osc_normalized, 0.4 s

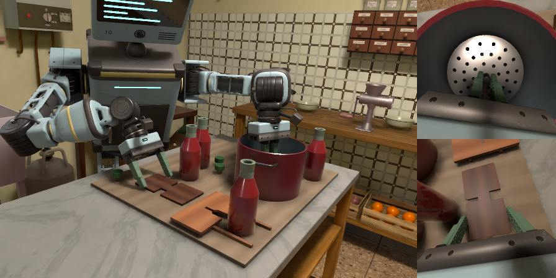R 580 -12 26, 49 32 -81, 54 -84 -1, 86. L 663 289 75, 17 3 -99, 18 -98 0, 16. Base. Camera 1361 -171 393, -89 35 -30, 35 94 6

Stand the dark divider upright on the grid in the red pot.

[0.000, 0.000, 0.000, 0.000, 0.000, 0.000, -0.38, 0.006, 0.002, -0.186, 0.000, 0.000, 0.000, 1.00, 0.000, 0.000, 0.000]
